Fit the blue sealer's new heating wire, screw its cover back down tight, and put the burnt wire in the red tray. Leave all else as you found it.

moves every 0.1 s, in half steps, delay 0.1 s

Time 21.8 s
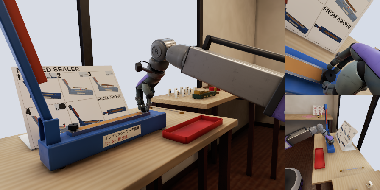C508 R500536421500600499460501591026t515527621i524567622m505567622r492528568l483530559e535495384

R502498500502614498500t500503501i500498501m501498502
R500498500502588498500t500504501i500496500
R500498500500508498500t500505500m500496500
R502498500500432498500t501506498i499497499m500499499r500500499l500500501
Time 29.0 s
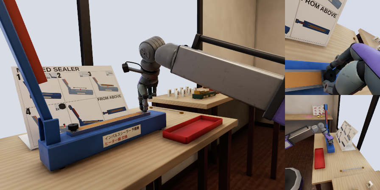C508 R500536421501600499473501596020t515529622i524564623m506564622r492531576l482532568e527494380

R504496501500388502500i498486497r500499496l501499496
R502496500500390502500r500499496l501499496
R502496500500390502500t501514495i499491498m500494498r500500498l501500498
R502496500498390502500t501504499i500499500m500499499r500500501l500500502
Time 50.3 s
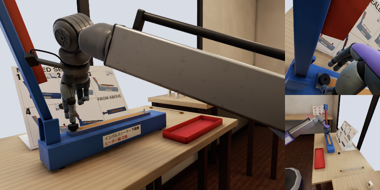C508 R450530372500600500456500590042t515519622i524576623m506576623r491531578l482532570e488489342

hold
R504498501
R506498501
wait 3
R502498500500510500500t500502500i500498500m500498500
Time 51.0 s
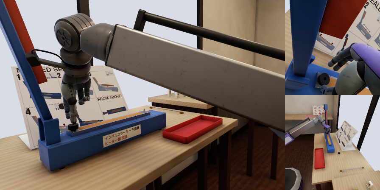C508 R450530373500600500456500590042t515519622i524576623m506576623r491531578l482532570e489489342

R502502500500520500500t500505499i499498500m500497499r500500499l501500500
R502508498500528500500t500501500i500499500m500498500
R504512499500532500500t500503500i500498500m500498500
R502520498500528500500t501509498i500495499m500495499r500499497l500500498
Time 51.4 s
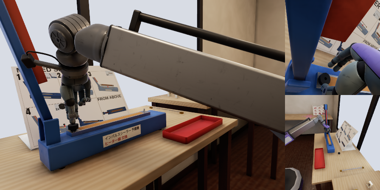C508 R451531373500600500467500594038t515522622i524575623m506574623r492532578l482532570e486490341

R502526498500520500500t500502500i500497500m500498500r499500500l500500501
R502520498500510500500t500503500i500495500m500495500
Rt499496501i500494500r500500501
Ri500497500m500496500
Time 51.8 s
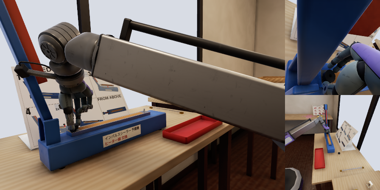C508 R451536372500600500482500598030t515525621i524571623m506571623r491531578l482532570e483494339

Ri500496500m500495500
Ri500497500
Rm500497500
Rt500506499i500499500m500499499r500500499
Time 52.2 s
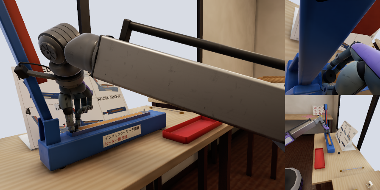C508 R451536372500600500482500598028t515523622i524566623m506565623r491531579l482532571e483494339

Rt501514497i499496499m500495498r500499496l501500497
R502496500500496500500t502521494i499492498m500491496l502499496
R502496500500466500500t502516495m500492497r500499496
R502496500500430500500t502515495i499491498m500491497r500499496l502499496
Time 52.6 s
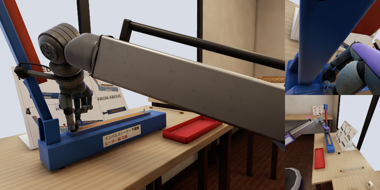C508 R451536372500600500481500598020t515528621i524564623m506563622r492531576l482532568e483494339

R504496501500404502500t502516495r500499496l501499496
R504496501500392502500t501518494i498490498m500491497r500499496
R502498500500388502500r500499496l501499496
R502498500500386502500t500514495i499492498m500493497
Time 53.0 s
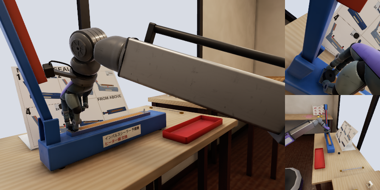C508 R451536372501600500428500569019t516529621i524564623m506562622r492530572l483530563e495494348

R502498500498388502500t500505498i500497499m500497499r500500499l501500500
R504498501498398500500t500499500i501500500m500501500r500501502l500500502
R504496501498468500500i500501500
R504498499498552500500t500499500i500501500m500501500l500501502
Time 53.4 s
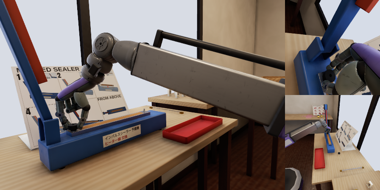C508 R450536372500600501400500498021t516528621i524565623m506563623r492529571l484530562e499494366

R503498496498600500500t500499500i499501500m500501500
R502498498500612500500
R502498500502614500500
R502498500502614500500t499501501i500499500r499501505l499502507
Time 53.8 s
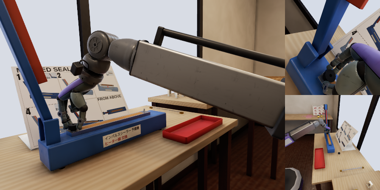C508 R451536372501600499413501549025t516527621i524567623m507566623r492530573l483530563e498494354

R502498500502614500500t499504501i500499500m499500500
R500498500502606498500t499501500
R500498500502534498500t501507498i500496499m500497499r500501500
R502496500502450498500t502514495i499492498m500492497r501499496l501500498
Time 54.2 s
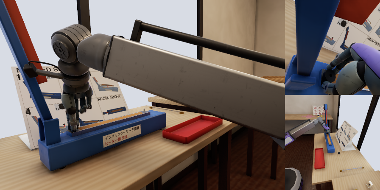C508 R451536372500600499472501596024t514527622i524566623m506566623r491531578l482532569e485494341

R506496501500400500500t503521493i499489498m500489496l501499496
R504496501500388500500t500519493i499491498r500499496l502499496
R504496501500386502500t499519493i498490498m500489496r500499496l501499496
R502496500500388502500t499515495i498492498m500491497
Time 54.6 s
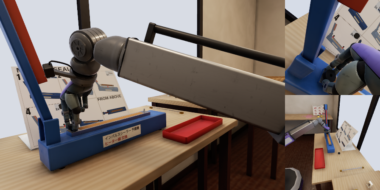C508 R451536372501600500427501568019t517530621i524564623m506564622r492530575l483531566e495494348

R502496502498388502500t500506499i499497500m500497499r500500499l500500501
R504496503498396502500t501500500i501500500m499500500r500500502
R504496503498466502500t500499500i501501500m500501500
R502498500498552500500i500501500m500501500
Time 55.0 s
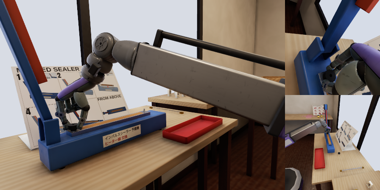C508 R451536372500600501400500498021t518529622i524565623m506565623r492530574l483531565e500494366

R502498498500600500500t499499500m500501500
R502498500500612500500t500501499i499499499m500499499
R502498500500614500500t500500499i500500499m500500499
R502498498502616498500t498501500i500497500m500499500r500501503l499502505
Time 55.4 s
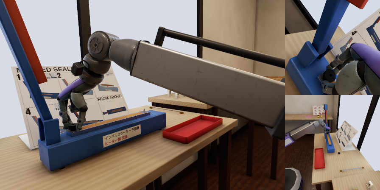C508 R451536373500600499412500548024t517527622i524566623m506566623r492530575l483531566e499494354

R502496500502614498500t498503500
R500496500502604498500t499511498i499493499m500495499r500500499l500501502
R500498500502534498500t501518494i498489498m500492497r500499496l501499496
R500498500502450498500t504521492i498490497m500491496l502499496
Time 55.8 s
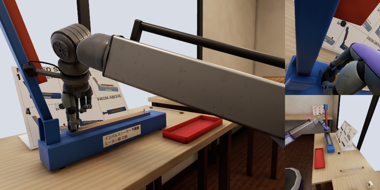C508 R451536372500600499472501596022t514528622i524564623m506564623r492531578l482532570e485494341

R504498501500400500500t505522492i498489497m500491497r500499496l502499496
R502498500500388500500i498488497r500499496l501500496
R502498500500386502500r500499496l501499496
R502498500498386502500t502516495i499489498m500493498
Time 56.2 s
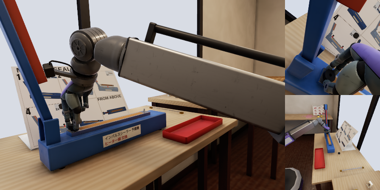C508 R451536372501600500428500569019t515530621i524565623m506563622r492530573l484531564e496494348

R502498500498386502500t501506498i500496499m500498499r500500501l500500501
R500498500498396500500t500499500i500500499m500500499r500501503
R502498498498466502500i499501500m500501500
R502498498498552500500t500499500i500501500m500501500l500500502
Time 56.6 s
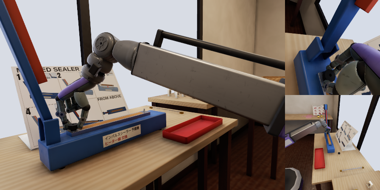C508 R450536373500600501400500497021t515529622i524565623m506563622r492529572l483531563e499494366

R504498499500600500500i500502500m500502500
R502498500502612500500t501501500i500501500m500500499l500500501
R502496500502614500500t501501499m500500499
R502496500502614500500t500502500i500496499m500501500r499501504l499502507
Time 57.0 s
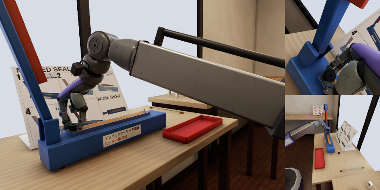C508 R451536372501600500413501549024t515527622i524567623m506566622r492530574l483531564e499494353

R502496500502608500500t500501500i500497500m500502501
R500496500502600500500t501508499i499494499m500498500r499501502l499501504
R502496500502564500500t502516495i499491498m500494498r500499496l501500498
R502496500502528498500t503521492i498488497m499490496l501499496
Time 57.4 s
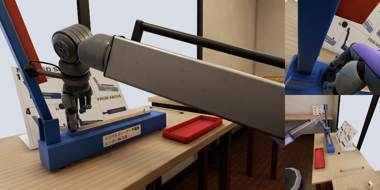C508 R451536372500600499470501595023t514528622i524565623m506567623r491531578l482532570e486494341

Rt503518494i499491498m499493497l502499496
Rt502514495i498492498m500494498r500499496l501499496
R504496503500496500500t502514496r500499496l501500496
R504496501500466500500r500499496l501500496
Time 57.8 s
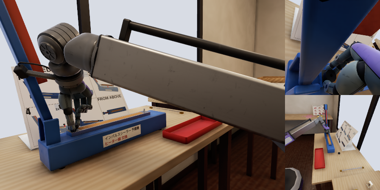C508 R450536372500600500482500598020t514530621i524563623m506565622r491530574l483531565e482494339

R502496500500428500500t502515495i499491498r500499496l501500496
R502496500500400502500t502518494i499490498m499493498r500499496l501500496
R504496501500390502500t501520493i498489497m499492497r500499496l500500497
R504496501500388502500i498489497r500500496l500500498
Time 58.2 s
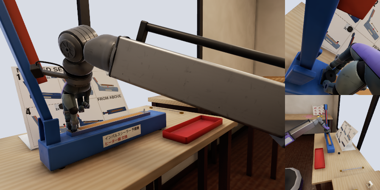C508 R450536372501600500442501581020t515529622i524563623m506565622r492528569l484531559e492494345

R502496500500386502500t501516495i498491498m500493498r500500497
R502496500498386502500t500506498i500496499m500497499r500501500
R502496502498396502500t500499500i501500500m500501500r500500502l500500501
R502496502500466502500
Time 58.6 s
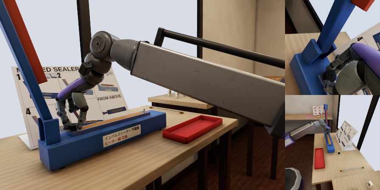C508 R451536372501600501401501515020t515530622i524564623m506565622r492528567l483531557e500494361

R502498500500550502500t499499500i500501500m500501500
R503498496500600502500i499501500m500502500
R502498500500614500500t500499500
R502496500500614500500i499501500
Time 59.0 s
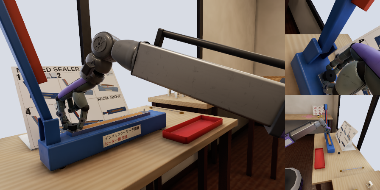C508 R451536372500600500404500529024t515527622i525566623m506566622r492528569l483531558e500494358

R502496500502616500500t500501500i499498500r499503509l499502513
R502498498502614500500i500497500m501497501
R500498498502604498500t500501500i500498500
R500496500502532498500m500496501
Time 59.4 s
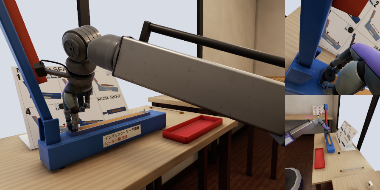C508 R451536372500600499457501590024t515527622i524565623m506567622r491530576l483531567e489494342

R500496500502448498500t502509498i499495499m500499499r500500499l500500501
R504498501500398500500t502517495i498491498m499495497r501499496l501499497
R504498501500386500500t502523492i498488497m500492496l501499496
R502498500500386502500t501521492r500499496l502499496
